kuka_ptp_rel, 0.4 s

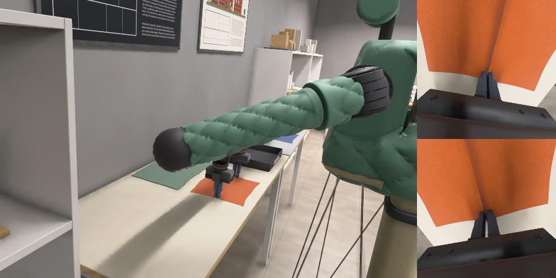R joints 57 46 -87 117 60 -82 157, 591 -140 13, 0 0 -100, 99 11 0, 7. L joints 66 43 -100 120 -119 77 -2, 558 114 13, 0 0 -100, -99 -11 0, 2. Torso joints 781. Base. Camera 5 1236 618, 47 -84 -28, -86 -50 8

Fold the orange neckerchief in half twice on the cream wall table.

R: PTP_REL {A1 -0.04, A2 0.04, A3 0.00, A4 0.12, A5 -0.05, A6 -0.02, A7 0.08}
R: GRIP(3.9)
L: PTP_REL {A1 -0.03, A2 -0.02, A3 0.05, A4 0.01, A5 0.00, A6 -0.11, A7 -0.05}
L: GRIP(3.4)
